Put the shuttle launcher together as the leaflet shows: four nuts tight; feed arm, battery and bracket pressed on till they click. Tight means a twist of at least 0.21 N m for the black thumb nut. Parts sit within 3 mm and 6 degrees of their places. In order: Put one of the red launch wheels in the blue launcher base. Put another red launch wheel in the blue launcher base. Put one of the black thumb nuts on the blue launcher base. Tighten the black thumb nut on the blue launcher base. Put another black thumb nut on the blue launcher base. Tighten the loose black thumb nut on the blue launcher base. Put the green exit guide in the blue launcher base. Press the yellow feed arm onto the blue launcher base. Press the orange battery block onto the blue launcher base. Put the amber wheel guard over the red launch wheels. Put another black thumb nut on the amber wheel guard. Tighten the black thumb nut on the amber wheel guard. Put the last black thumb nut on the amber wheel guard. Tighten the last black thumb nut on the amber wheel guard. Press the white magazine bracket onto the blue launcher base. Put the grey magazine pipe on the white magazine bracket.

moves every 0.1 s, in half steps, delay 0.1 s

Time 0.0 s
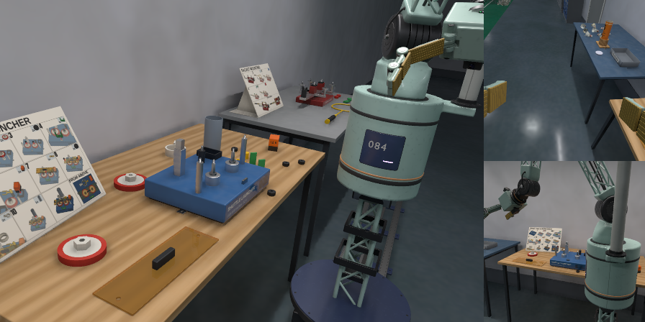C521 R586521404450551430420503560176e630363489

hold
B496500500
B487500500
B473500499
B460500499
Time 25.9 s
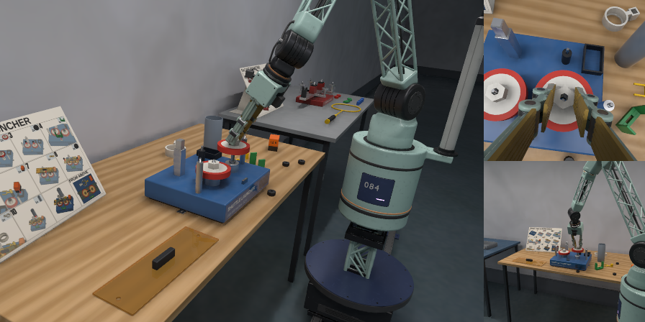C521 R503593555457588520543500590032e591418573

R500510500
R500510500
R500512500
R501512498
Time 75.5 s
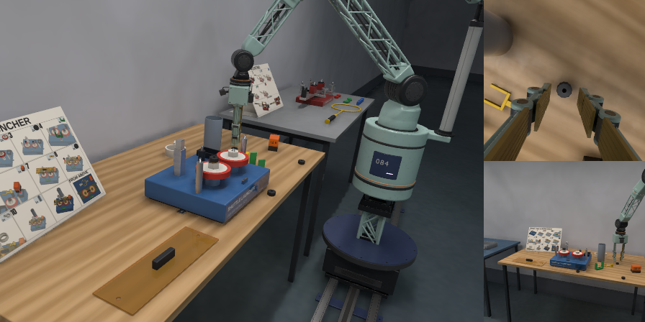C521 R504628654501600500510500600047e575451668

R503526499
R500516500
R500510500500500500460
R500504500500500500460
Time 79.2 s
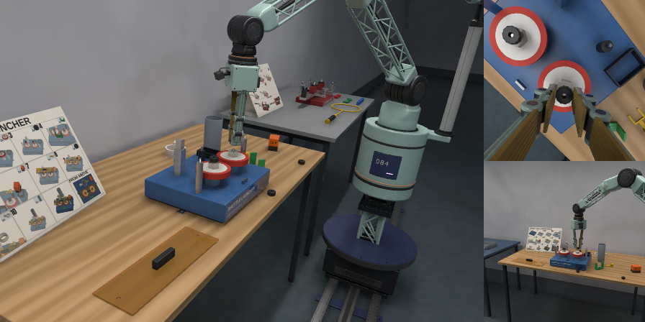C521 R502594555499600500475500597028e590458617

hold
hold
R498504499
R498510499
R498514499
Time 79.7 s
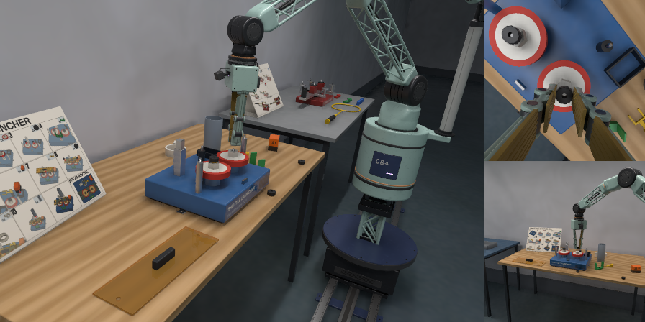C521 R502594556499600500475500597028e589458617

R498512499
R500512500
R500512500
R500512500
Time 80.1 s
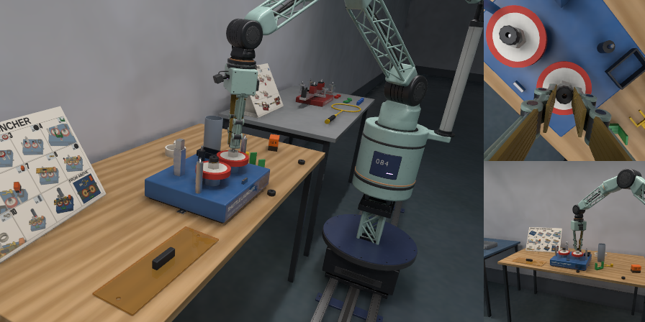C521 R502597555500600500475500597028e588459617

R500512500
R500512500
R500500500
hold
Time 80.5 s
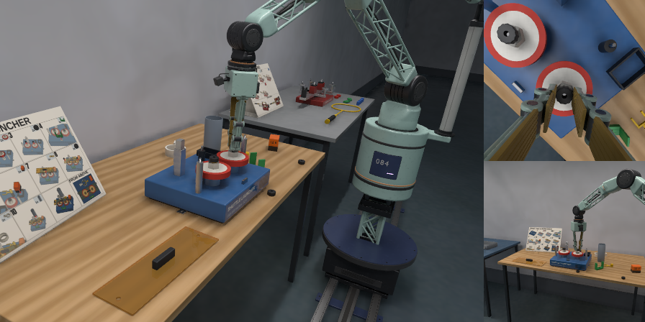C521 R502598555499600500475500597028e588460616

hold
hold
hold
hold
R497500501501534498500
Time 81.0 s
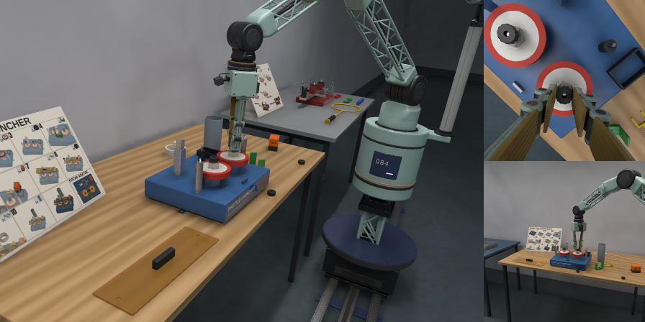C521 R502598555499600500475500597028e588460616

R497500501501566498500
R497500501500582500500
R499500502499582502500
R500500500499582502500
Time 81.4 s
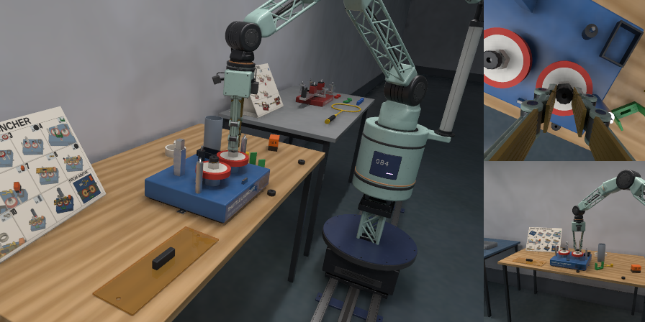C521 R502598555500600500521500598028e588461616

R497500501500584500500
R497500501500584500500
R499500502500582500500
R499500502500582500500
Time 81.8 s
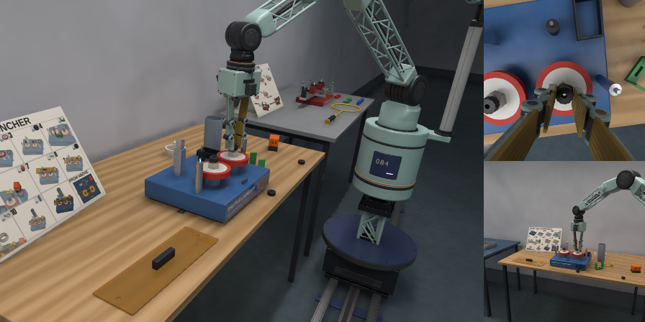C521 R502598555501600500573500569028e588460616

R499500502500582500500
R499500502502582501500
R499500502502582501500
R499500502500582500500
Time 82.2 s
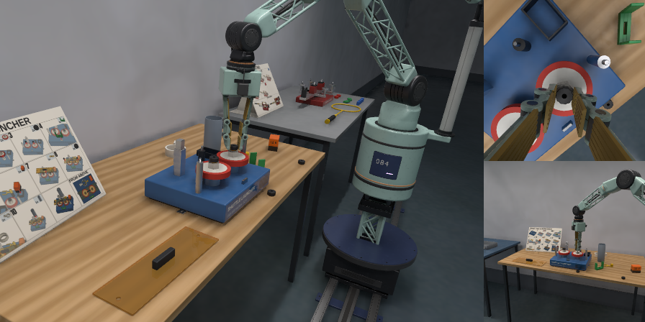C521 R502598555500600500597500523028e588460616

R499500502500584500500
R499500502500584500500
R499500502500582500500
R499500502500582500500
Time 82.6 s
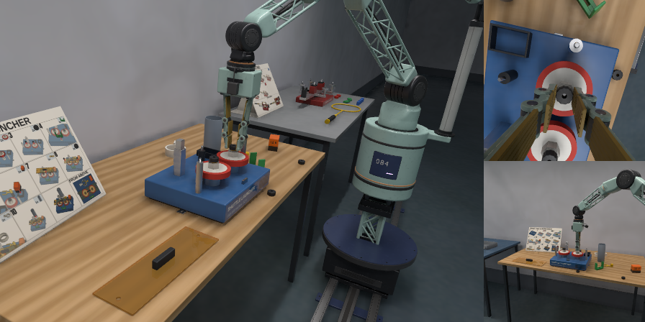C521 R502598555500600500593500463028e588460616

R499500502502582501500
R499500502500582500500
R499500502500582500500
R499500502500582500500
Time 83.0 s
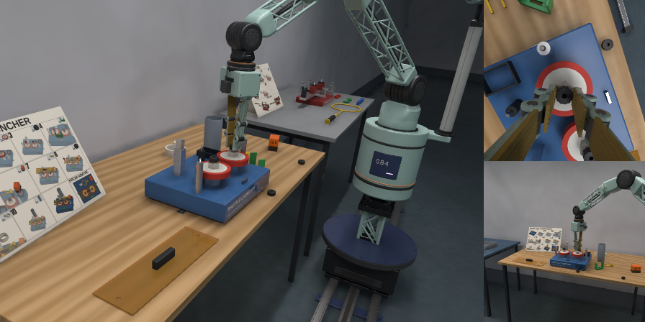C521 R502598555500600499549500413028e588460617

R500500500500582500500
R500500500501582498500
R500500500501582498500
R499500502500582500500
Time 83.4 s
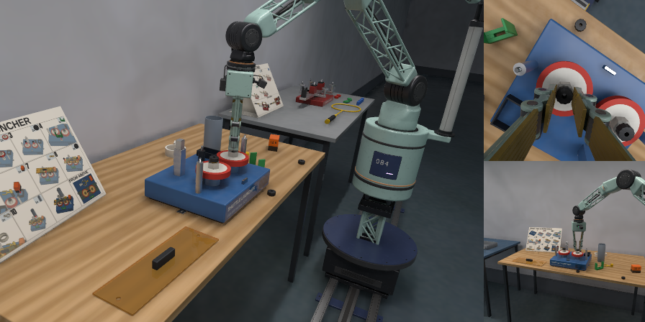C521 R502598555500600500491500400028e588460616

R499500502502580501500
R500500500500580500500
R500500500500582500500
R500500500500582500500
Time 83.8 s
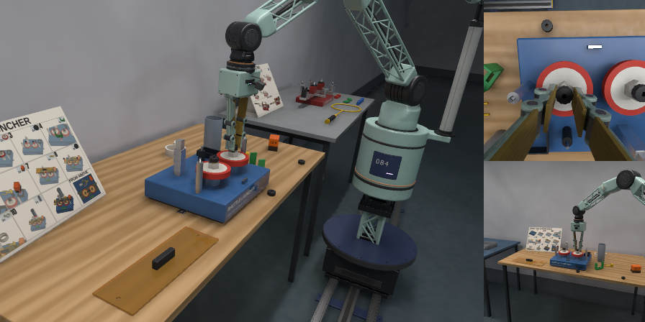C521 R502598555500600500437500423028e588460616

R500500500500582500500
R500500500500582500500
R500500500500570500500
R500500500500548500500
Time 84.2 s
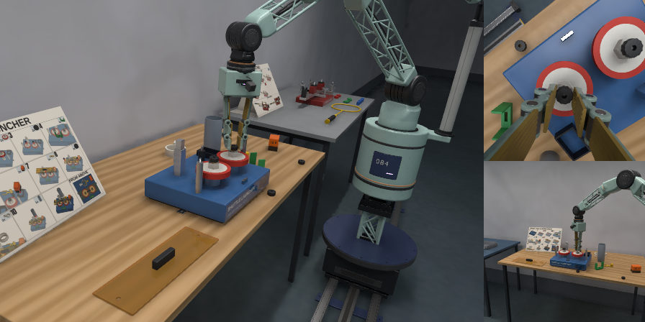C521 R502598555500600500404500472028e588460616

R500500500500534500500
R500500500500528500500
R500500500500528500500
R500500500500528500500
